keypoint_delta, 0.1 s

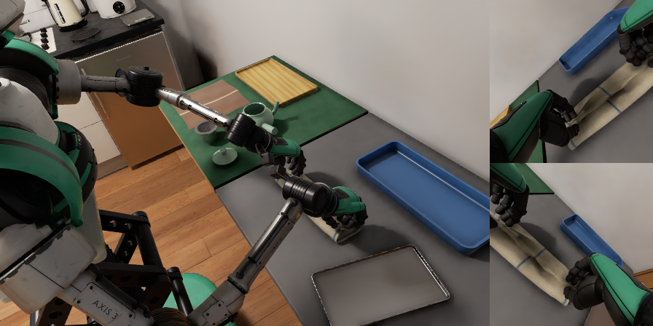R 105 649 478, 1 100 0, 80 -1 60, 10, tips 15 36 123, 21 60 124, 4 62 125, -13 60 121, -28 62 110. L 14 648 646, 1 100 0, -92 1 -38, 11, tips 15 -36 123, 21 -62 125, 4 -63 125, -13 -63 122, -28 -64 109. Base. Camera 692, -12 66 74, 98 17 0

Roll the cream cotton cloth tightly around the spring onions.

R496498498487501491511501509t500490501i500507501m500504500r500507500l501507500 L496499498488501496510501505t500508502i500496501m500497501r500496500l500495500 B500500500
